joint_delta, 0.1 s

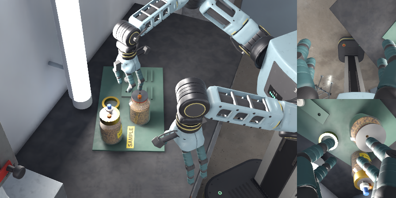R joints -42 133 37 82 -58 83 97, 517 -354 170, -1 0 -100, -19 98 0, 50, tips 19 -27 131, 19 40 134, -19 26 131, -19 -26 131. L joints 125 -7 -130 20 -38 109 -66, 569 85 322, 0 0 -100, 0 -100 0, 112, tips 19 66 131, 19 -66 131, -19 -66 131, -19 66 131. Torso joints 617. Base. Camera 909 509 1122, -32 -59 -74, -89 46 2

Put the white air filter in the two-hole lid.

R520416459503448496485488t500500500i500487497m500500500r500500500 L496497499493499501497500 B500500500
